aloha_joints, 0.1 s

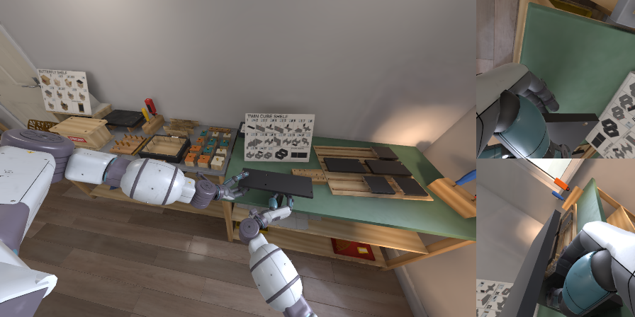R joints 11 9 -39 97 99 82 0, 596 -124 93, 100 -10 -1, -10 -99 -4, 9, tips 22 43 153, 29 71 154, 7 73 155. L joints 84 50 -119 117 -15 -28 -86, 609 59 128, 73 -68 4, 0 7 100, 57, tips 21 -22 153, 30 -101 154, 6 -98 154. Torso joints 552. Base. Camera 131 14 754, 70 12 -71, 17 -99 0
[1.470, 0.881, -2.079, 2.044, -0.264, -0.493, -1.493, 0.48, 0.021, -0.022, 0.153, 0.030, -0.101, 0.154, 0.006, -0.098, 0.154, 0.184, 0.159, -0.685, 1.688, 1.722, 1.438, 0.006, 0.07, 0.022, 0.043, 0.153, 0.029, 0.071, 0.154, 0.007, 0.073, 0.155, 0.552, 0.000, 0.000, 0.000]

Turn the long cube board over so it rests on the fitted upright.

[1.482, 0.859, -2.081, 2.029, -0.242, -0.496, -1.495, 0.35, 0.021, -0.026, 0.153, 0.030, -0.090, 0.154, 0.006, -0.090, 0.154, 0.184, 0.158, -0.684, 1.689, 1.726, 1.436, 0.010, 0.00, 0.031, 0.076, 0.138, 0.029, 0.052, 0.146, 0.007, 0.057, 0.147, 0.551, 0.000, 0.000, 0.000]
